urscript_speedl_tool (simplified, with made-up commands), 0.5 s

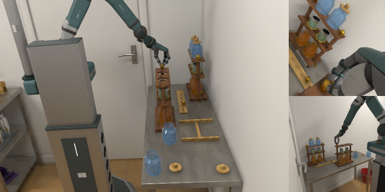R 61 525 1520, 3 100 1, 96 -3 28, 5, tips 15 37 123, 24 56 125, 6 57 123. Base. Camera 847, -4 43 90, 100 9 0

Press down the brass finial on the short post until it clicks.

speedl(in_tool([0.000, 0.015, -0.042, -0.06, 0.00, 0.00]), a=5)
rq_move(255)
set_thumb([0.000, 0.000, 0.000])
set_index([0.000, 0.000, 0.000])
set_middle([0.000, 0.000, 0.000])
set_base([0.000, 0.000, 0.000])
